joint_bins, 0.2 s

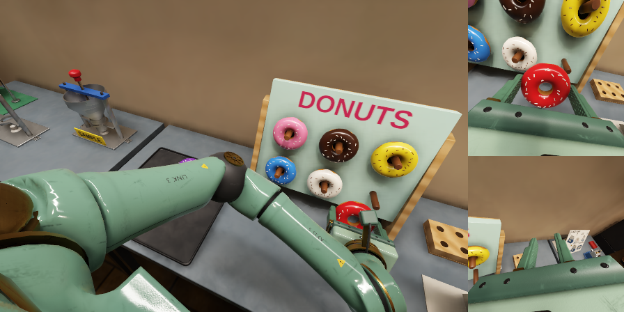R joints 116 30 -94 111 92 -137 -77, 569 -183 483, 83 -44 -35, -11 -73 67, 34. L joints 69 0 -104 91 44 -126 152, 506 -31 147, 90 17 -41, 18 -98 -1, 88. Torso joints 373. Base. Head 35 44. Camera 122 47 614, 59 41 -69, 57 -82 0

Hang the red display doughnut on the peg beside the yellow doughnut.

128 128 128 128 128 128 129 79 127 103 123 88 109 138 126 191 128 128 128 128 128 128
